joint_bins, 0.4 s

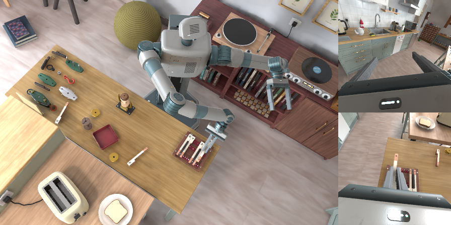R joints 104 -18 -111 81 -105 96 131, 621 147 174, 57 -38 -73, -54 -84 1, 11. L joints -18 70 72 142 70 -83 -122, 450 536 449, 94 12 -32, 24 -91 35, 128. Torso joints 740. Base. Camera 1186 -225 1945, -41 8 -91, 0 100 8

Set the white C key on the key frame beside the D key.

106 119 113 114 115 119 133 1 128 128 128 128 128 128 128 255 128 128 128 128
